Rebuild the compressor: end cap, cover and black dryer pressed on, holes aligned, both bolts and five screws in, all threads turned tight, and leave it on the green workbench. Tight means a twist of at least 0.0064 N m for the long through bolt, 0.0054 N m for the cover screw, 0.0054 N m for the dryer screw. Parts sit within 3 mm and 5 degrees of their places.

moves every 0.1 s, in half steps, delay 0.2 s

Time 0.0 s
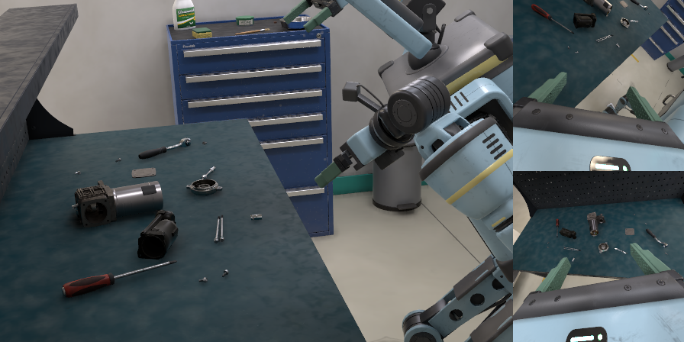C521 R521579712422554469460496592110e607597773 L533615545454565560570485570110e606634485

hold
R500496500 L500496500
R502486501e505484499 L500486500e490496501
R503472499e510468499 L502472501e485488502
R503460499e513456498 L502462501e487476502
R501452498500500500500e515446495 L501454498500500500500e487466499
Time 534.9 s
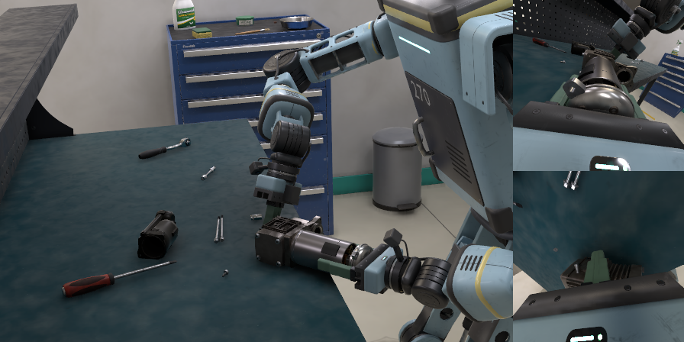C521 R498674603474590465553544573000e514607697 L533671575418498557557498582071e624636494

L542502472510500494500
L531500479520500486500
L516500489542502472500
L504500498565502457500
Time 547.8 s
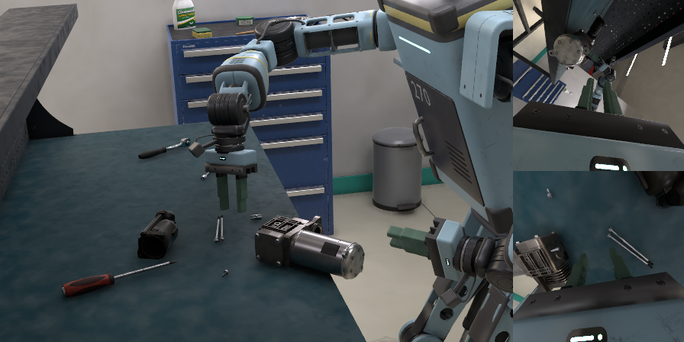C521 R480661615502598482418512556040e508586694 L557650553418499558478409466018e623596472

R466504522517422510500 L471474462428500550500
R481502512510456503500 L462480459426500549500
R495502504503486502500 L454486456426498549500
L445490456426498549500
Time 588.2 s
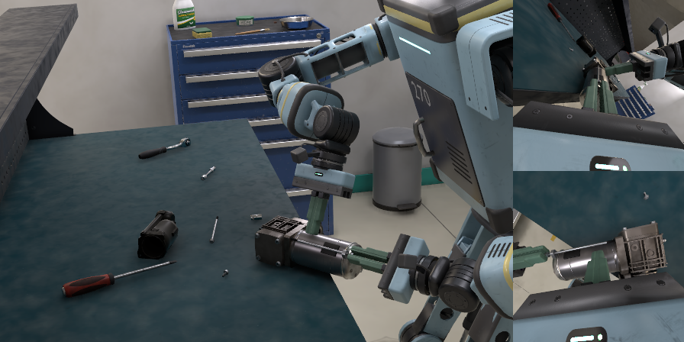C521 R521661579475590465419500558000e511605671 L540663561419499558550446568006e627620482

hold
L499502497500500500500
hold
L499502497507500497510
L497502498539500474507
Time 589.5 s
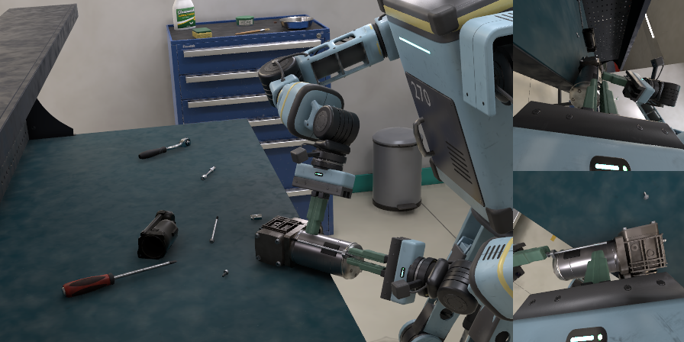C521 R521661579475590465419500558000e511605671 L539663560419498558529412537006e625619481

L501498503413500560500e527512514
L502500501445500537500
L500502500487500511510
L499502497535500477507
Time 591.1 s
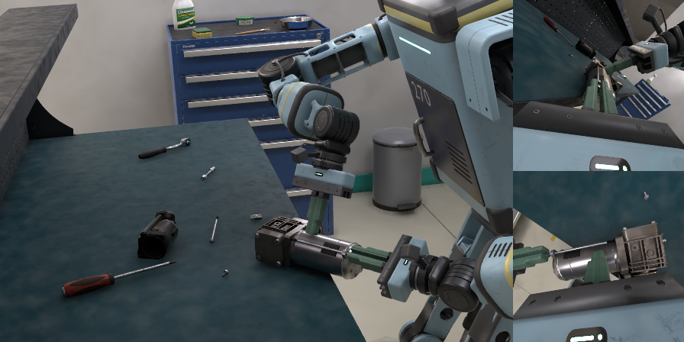C521 R521661579475590465419500558000e511605671 L540662561419498559555462574006e629620483

L497504498574502451500
L496504495590502439500
L496504495587502440500
L497502498556502461500
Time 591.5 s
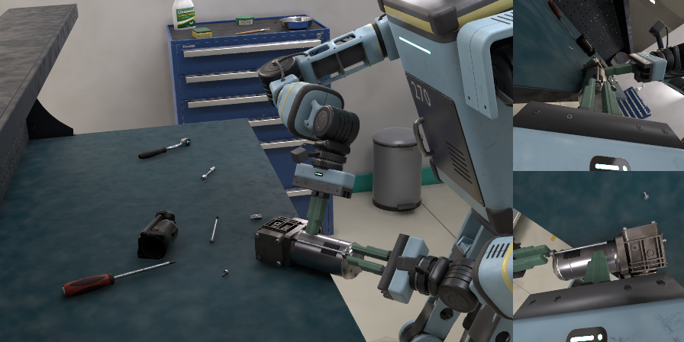C521 R521661579475590465419500558000e511605671 L540663561419498558541427554013e627620482

L498502499515500490486
L500500500465498523500
L500498500426498549500
L502498501410500561500e525510513
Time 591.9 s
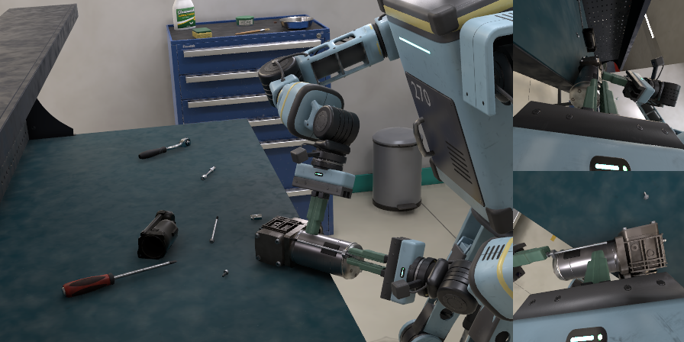C521 R521661579475590465419500558000e511605671 L539663560419498558529412537006e624619481

L502498501413500560500
L502500501444498539500
L501500498487500511510
L499502497535502477507
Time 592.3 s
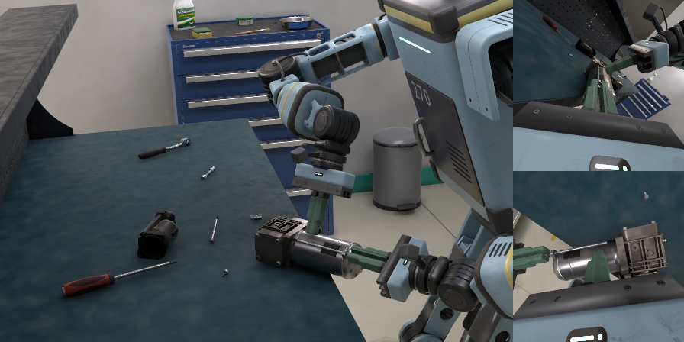C521 R521661579475590465419500558000e511605671 L540663561419498558555463575006e629621483

L498502496575502449500
L496504495591502438500
L496504495587502440500
L497504498555500463500
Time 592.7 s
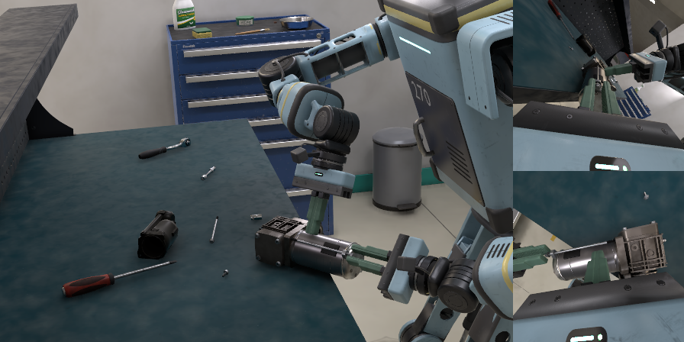C521 R521661579475590465419500558000e511605671 L540663560419498559536420547013e625619481

L498502499515500490486
L500500500465500523500
L502498501426498549500
L501498503410498561500
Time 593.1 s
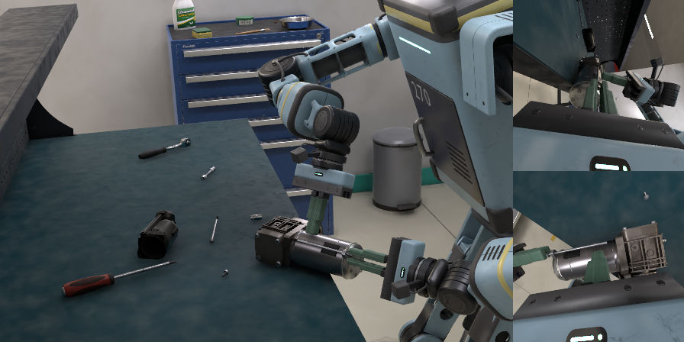C521 R521661579475590465419500558000e511605671 L539663560419498559529412537006e624619481

L501498503414498558500
L502500501446500535500
L500500500481500512500
hold
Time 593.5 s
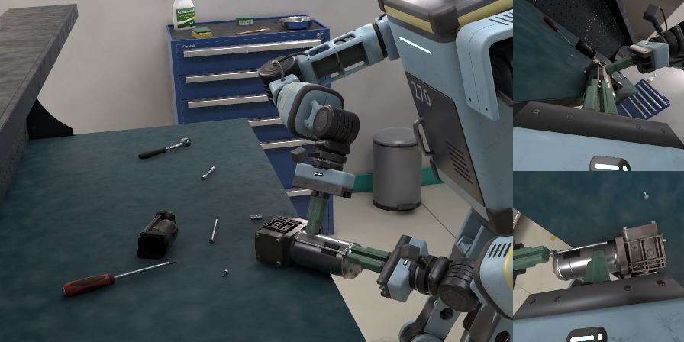C521 R521661579475590465419500558000e511605671 L540663561419498559555461574006e628620483

hold
L499502497539502474510
L499502495578502447507
L497504493591502438500
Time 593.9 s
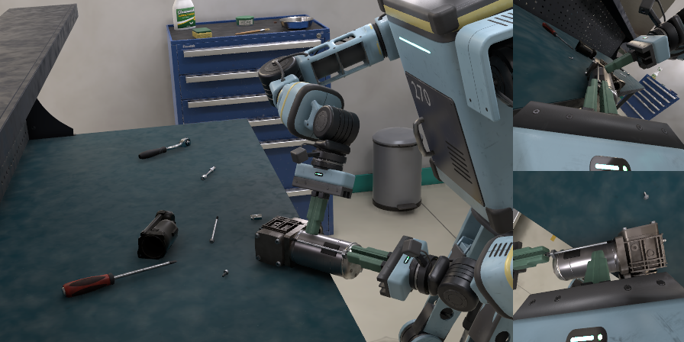C521 R521661579475590465419500558000e511605671 L540663561419498559552451570010e627620482

L498504496584502441500
L497502498553502462500
L498502499515500490486
L500500500465498523500
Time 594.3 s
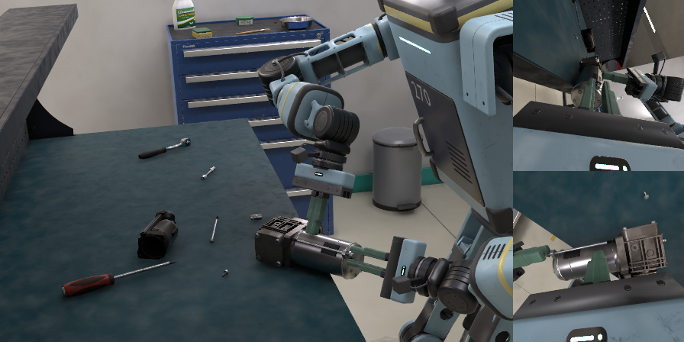C521 R521661579475590465419500558000e511605671 L540663560419498559522406527013e623618480

L502498501426498549500
L502498501410500561500e525510513
L502498501413500560500
L502500501444500539500
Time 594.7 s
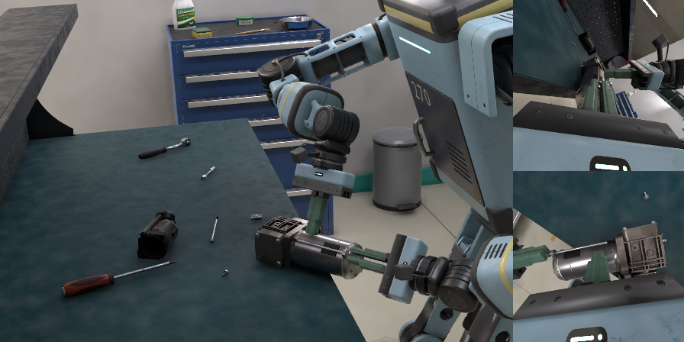C521 R521661579475590465419500558000e511605671 L540663561419499559546438563006e627619482

L500502500487500511510
L499502497535500477507
L498504496575502449500
L495504497591502438500
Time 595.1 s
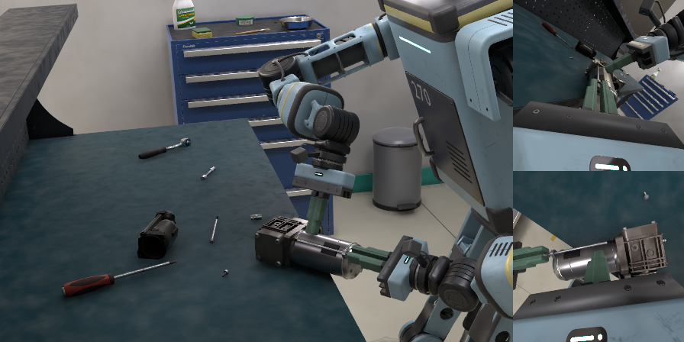C521 R521661579475590465419500558000e511605671 L540663561419498558551451570016e628620483

L495504497586502442500
L498502496555502463500
L499500497516500489486
L500500500466498522500
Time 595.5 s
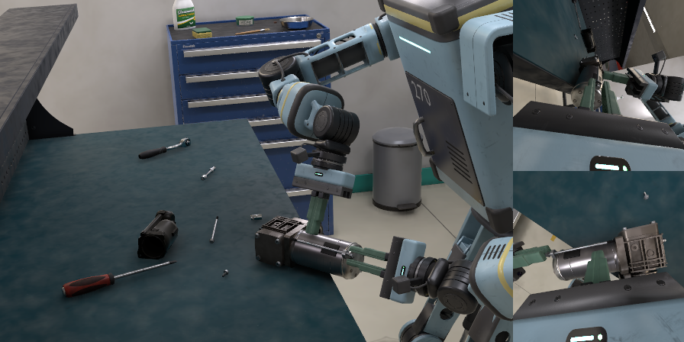C521 R521661579475590465419500558000e511605671 L539663560419498559522406527013e624618481

L501498503425498551500
L501498503409500562500
L501498503414500558500
L501500503445498537500
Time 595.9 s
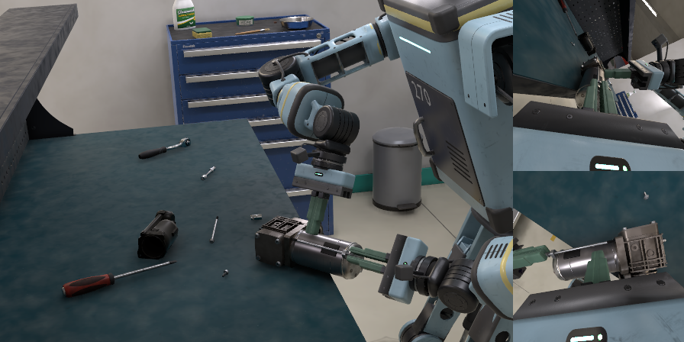C521 R521661579475590465419500558000e511605671 L540663560419498558543430557006e625619481

L500502500485500510510
L498504499535502477507
L497504498575502449500
L496504495590502439500
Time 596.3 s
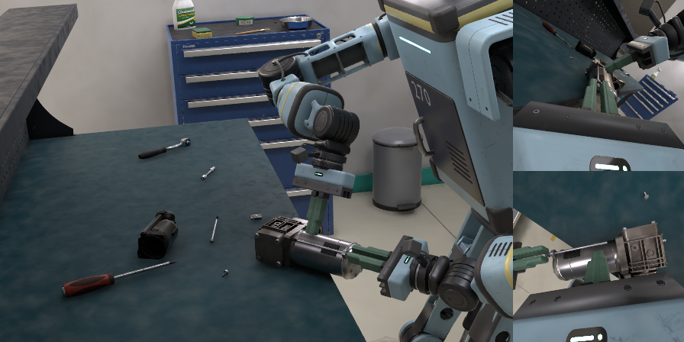C521 R521661579475590465419500558000e511605671 L540663561419498559552450570013e627620482

L496504495586502442500
L497502498556500461500
L498502499514500488486
L500500500465500523500
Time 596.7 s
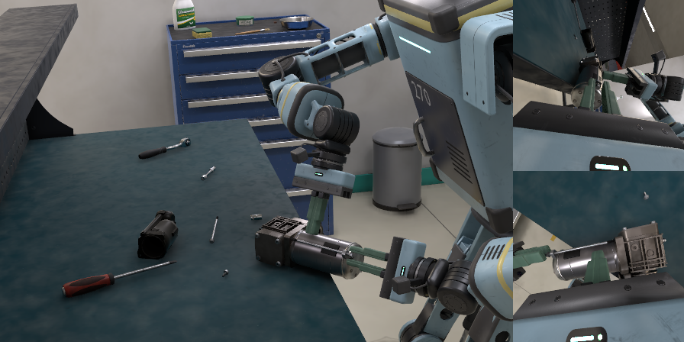C521 R521661579475590465419500558000e511605671 L539663560419498558522406527013e623618481

L500498500425500551500
L502498501410498561500e526510511
L502498501414498558500
L502500501445500537500
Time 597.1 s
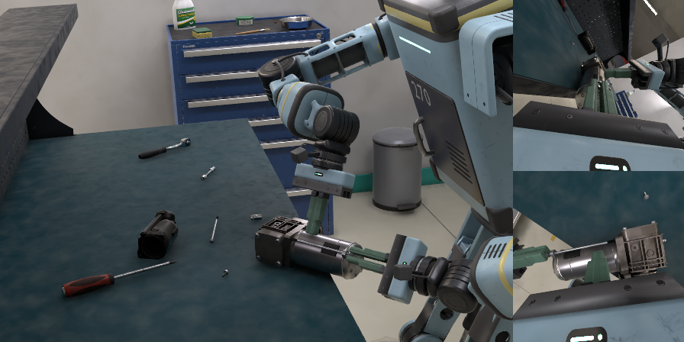C521 R521661579475590465419500558000e511605671 L540663561419499559543430557006e625619481

L501500498487500511510
L499502497535500477507
L498504496574502451500
L496504495590502439500
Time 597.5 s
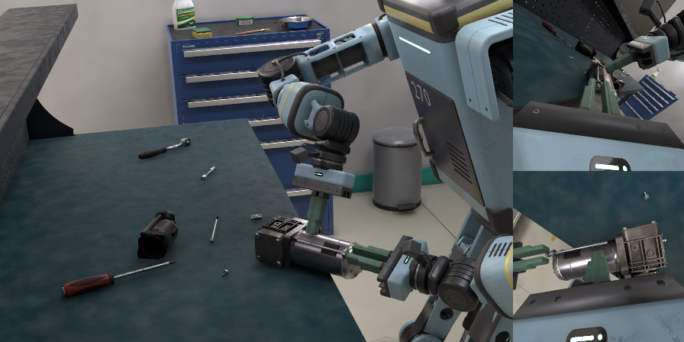C521 R521661579475590465419500558000e511605671 L540663561419498558554457573016e628620483

L496504495587502440500
L497502498556502461500
L498502499513500489486
L500500500465500523500
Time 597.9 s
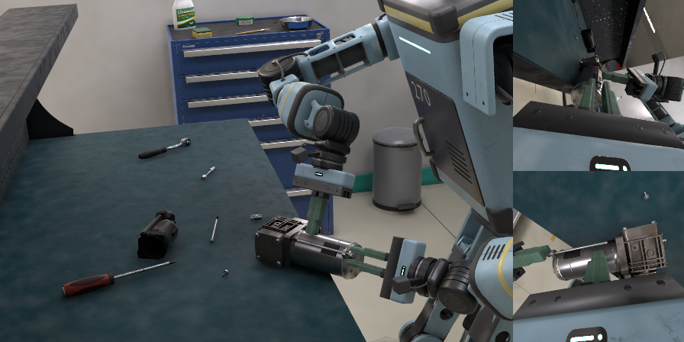C521 R521661579475590465419500558000e511605671 L539663560419498559522406527013e623618480

L502498501426498549500
L501498503410498561500
L501498503414500558500
L502500501448500536500
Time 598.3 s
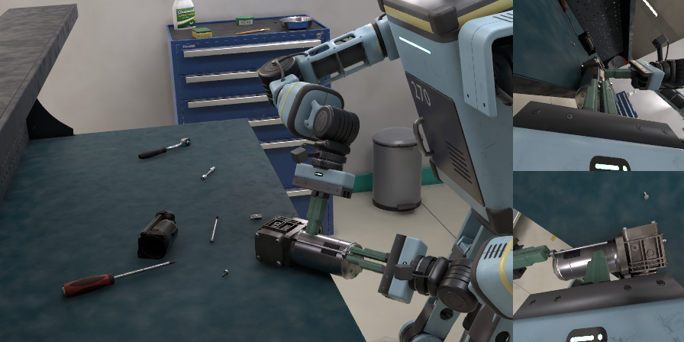C521 R521661579475590465419500558000e511605671 L540663561419499558542430557006e625619481

L500502500483500513500
L500502500496500502500
hold
hold
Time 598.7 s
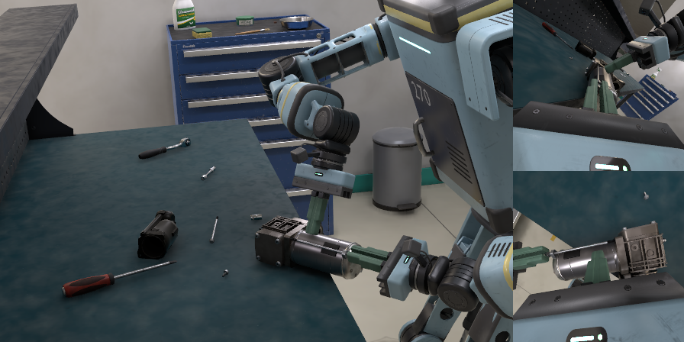C521 R521661579475590465419500558000e511605671 L540662561419498558555463575006e628620482

L498504496540502472510
L496504495578502447507
L496504495591502438500
L498502496584502441500
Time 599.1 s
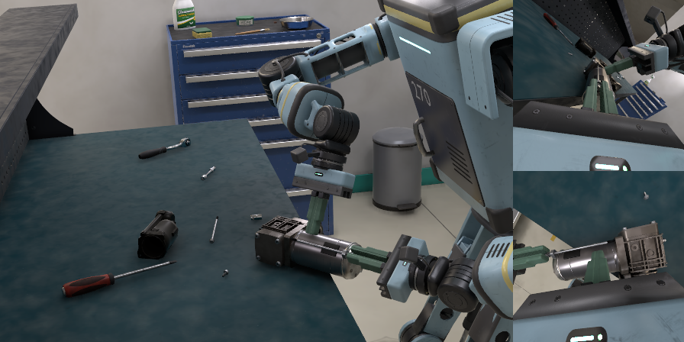C521 R521661579475590465419500558000e511605671 L540663561419498559545433560015e625619481

L498502496553502462500
L498502499515500490486
L500500500465498523500
L499498502426498549500e523508509
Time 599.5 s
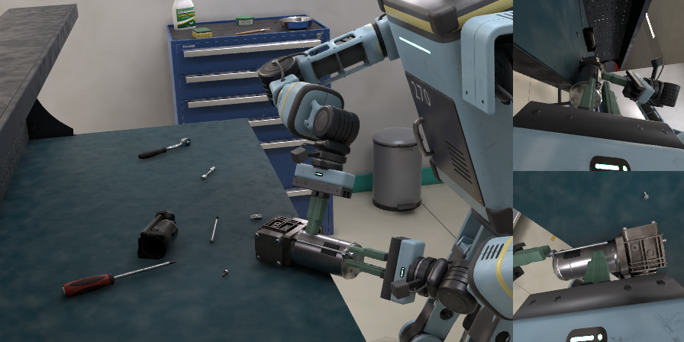C521 R521661579475590465419500558000e511605671 L539663560419498559522406527007e623618480

L501498503410500561500
L501498503413500560500
L500500500444500539500
L498502499487500511510
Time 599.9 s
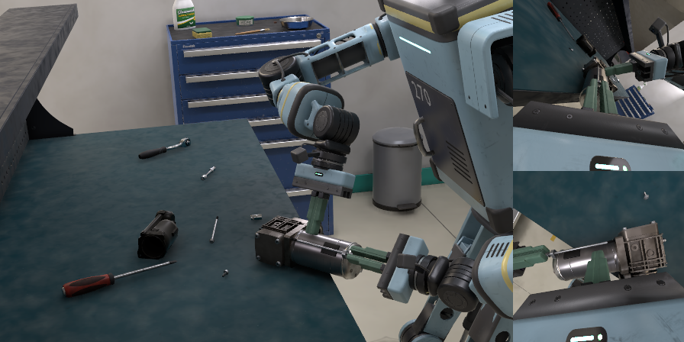C521 R521661579475590465419500558000e511605671 L540662561419499559552454571007e628620482

L498504496535500477507
L496504495575502449500
L497504498591502438500
L497504498584502441500
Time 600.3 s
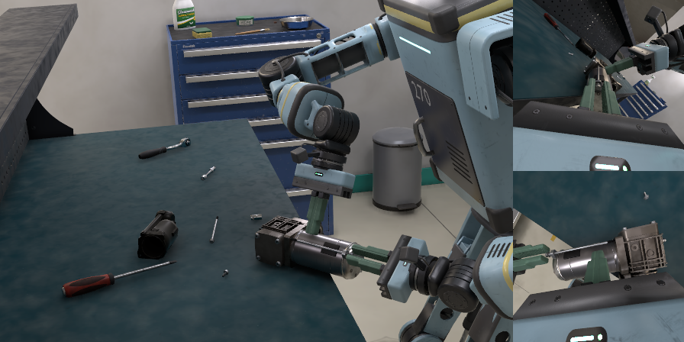C521 R521661579475590465419500558000e511605671 L540663560419498559545434560014e626619481

L497502498555502463500
L498500499516500489486
L500500500466498522500
L502498501425498551500
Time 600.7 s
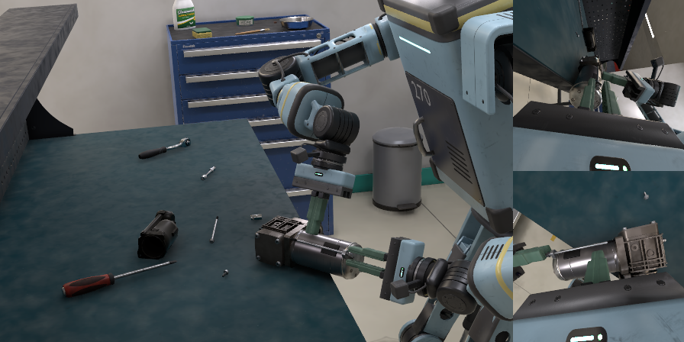C521 R521661579475590465419500558000e511605671 L539663560419498559522406527008e623618480

L502498501409500562500
L502500501414500558500
L502500501445498537500
L501502498485500510510
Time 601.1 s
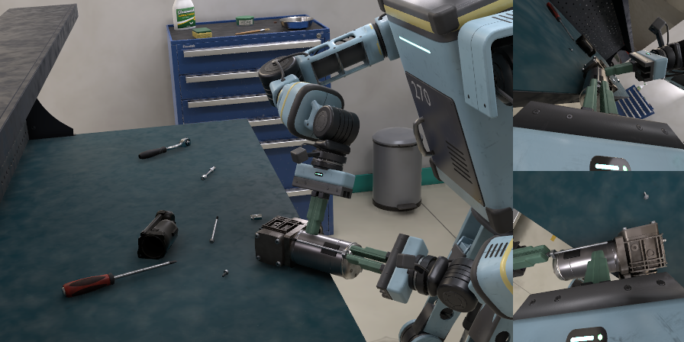C521 R521661579475590465419500558000e511605671 L540663561419499559550446567007e626619481

L499504497535502477506
L496504495574502451500
L496502495590500439500
L497504498587502440500
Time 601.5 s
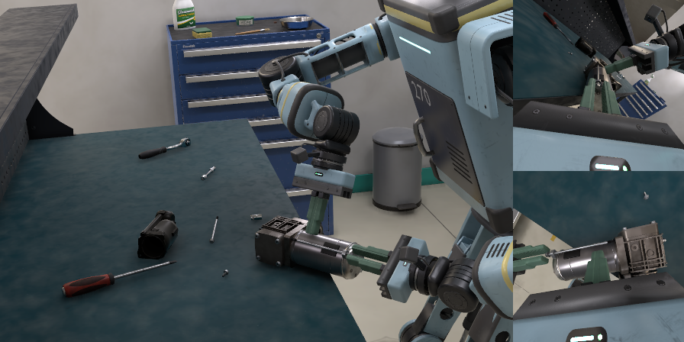C521 R521661579475590465419500558000e511605671 L540663561419498559545434560013e625619481

L497502498556502461500
L497502498514500488487
L500500500465498523500
L502498501425498551500e523508509
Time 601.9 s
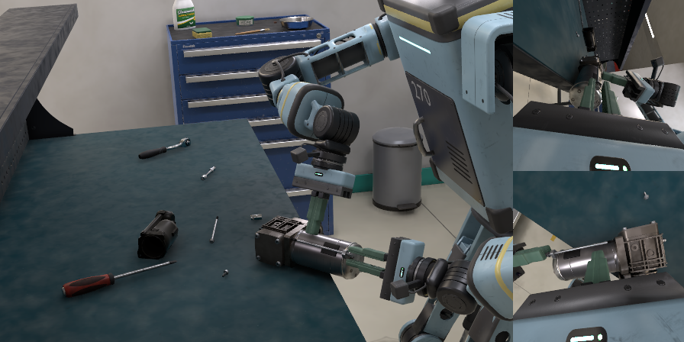C521 R521661579475590465419500558000e511605671 L539663560419499559522406527007e622618480

L502498501410500561500
L502500501414500558500
L502502501445500537500
L500502500485500510510
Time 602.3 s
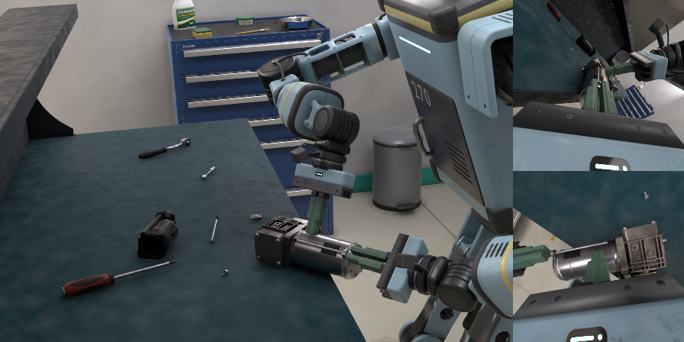C521 R521661579475590465419500558000e511605671 L540663561419499559550446567006e626619481

L499504497535500477507
L498504496575502449500
L496504495590502439500
L495504497586502442500
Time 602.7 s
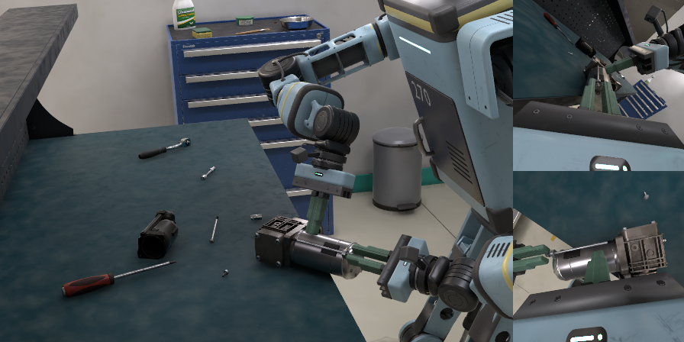C521 R521661579475590465419500558000e511605671 L540663561419498559545434560013e625619481

L497502498556500461500
L498502499514500488486
L500500500465500523500
L500498500425500551500
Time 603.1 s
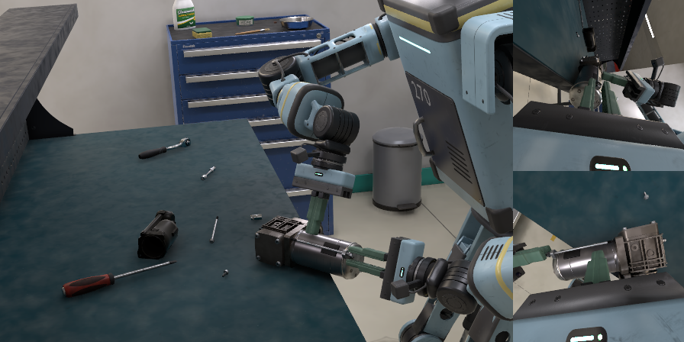C521 R521661579475590465419500558000e511605671 L539663560419499559521406527007e623618480

L502498501410498561500
L502498501416498559500
L500500500448500536500
L498502499481500512500
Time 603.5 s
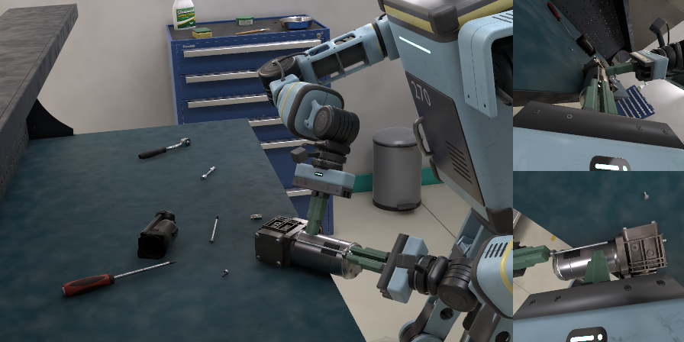C521 R521661579475590465419500558000e511605671 L540663561419499559552453571006e627620482

L499502497496500502500
hold
L499502497508500495510
L498502496539500474507
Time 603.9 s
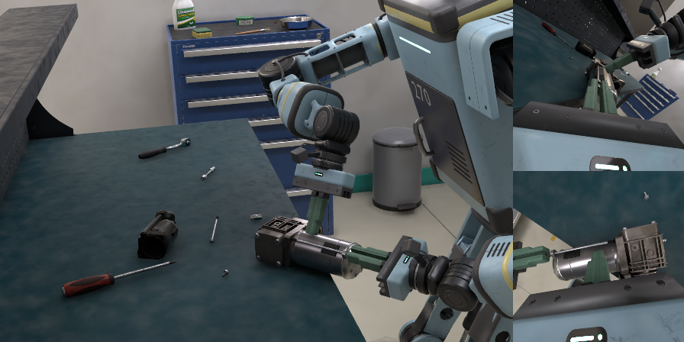C521 R521661579475590465419500558000e511605671 L540663561419499559555463575006e627620482

L495502497574500451500
L495502497589502441500
L497504498583502443500
L498502499553500462500
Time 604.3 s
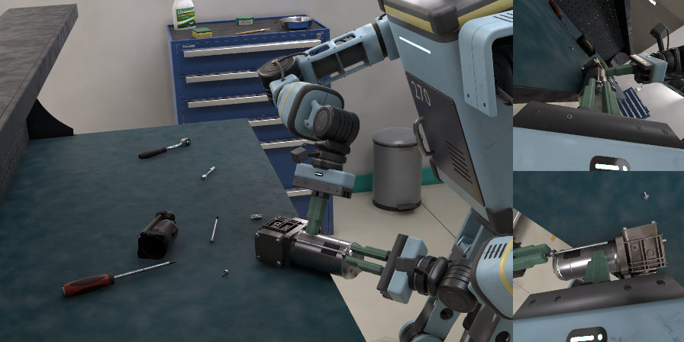C521 R521661579475590465419500558000e511605671 L539663561419498559536419547013e624619481

L498502499516500489486
L498500499467500524500
L500496500425498551500
L499496502410498561500e528510512
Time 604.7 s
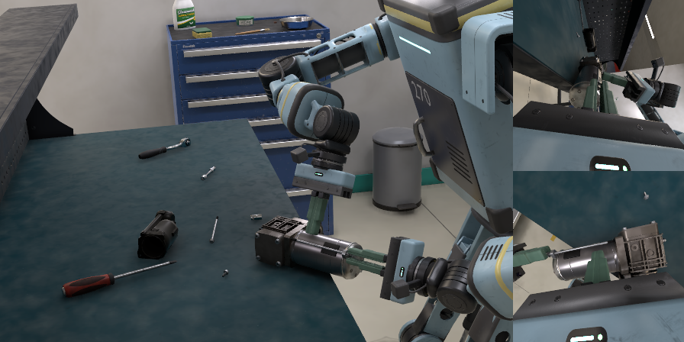C521 R521661579475590465419500558000e511605671 L539663561419498559529411537006e623619481

L501498503414498558500
L500500500444498539500
L498500499485500510510
L498502496535502477507
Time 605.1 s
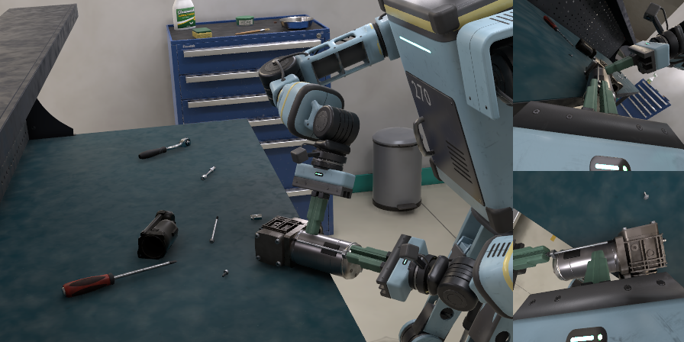C521 R521661579475590465419500558000e511605671 L540663561419498558554462575006e628620483

L496504495574502451500
L496506495590502439500
L497504498587502440500
L498502499556500461500
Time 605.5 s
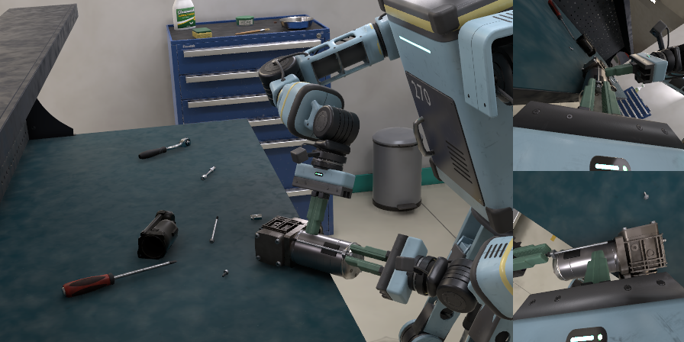C521 R521661579475590465419500558000e511605671 L539663561419498559537420548013e624619481

L498502499515500490486
L500500500465500523500
L499498502426498549500
L501498503410498561500
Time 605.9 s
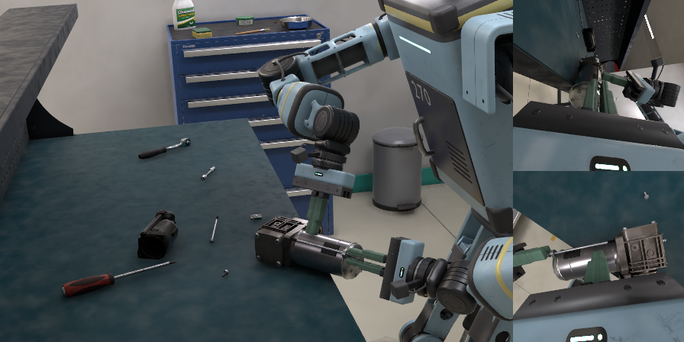C521 R521661579475590465419500558000e511605671 L539663561419498559529412537006e623619481

L501498503414498558500
L500500500445498537500
L498502499485500510510
L497502498535502477507
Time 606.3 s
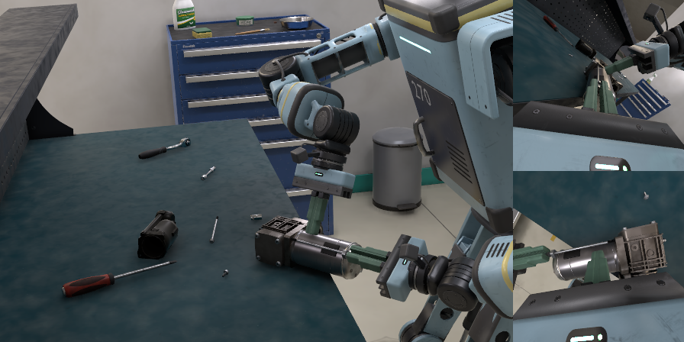C521 R521661579475590465419500558000e511605671 L540662561419498558554462575006e627620482

L498504496574502451500
L496504495590500439500
L497504498587502440500
L498502499556502461500
